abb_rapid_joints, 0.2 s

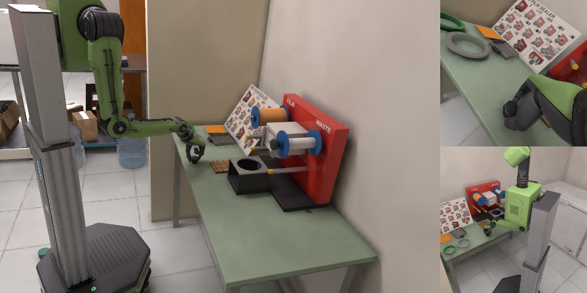R joints -4 1 87 -46 2, 462 -167 27, 0 0 -100, 100 -3 0, 21, tips 15 21 124, 15 71 125, 7 44 68, -10 40 60. Torso joints 822. Base. Camera -342 -1272 775, 59 68 -44, 78 -62 8
MoveAbsJ [-3.6,1.3,87.0,-46.2,2.0], vmax, fine, tool0;
g_MoveTo 21.1;
Set_thumb [15.0,21.4,124.2];
Set_index [14.7,71.0,124.9];
Set_middle [6.5,43.9,67.5];
Set_ring [-9.9,40.2,59.9];
Set_torso [821.5];
Set_base [0.0,0.0,0.0];

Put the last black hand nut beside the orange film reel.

MoveAbsJ [-3.7,1.2,87.7,-46.8,2.0], vmax, fine, tool0;
g_MoveTo 6.5;
Set_thumb [16.2,41.0,119.9];
Set_index [17.3,52.1,120.0];
Set_middle [6.5,43.9,64.5];
Set_ring [-9.9,41.2,56.9];
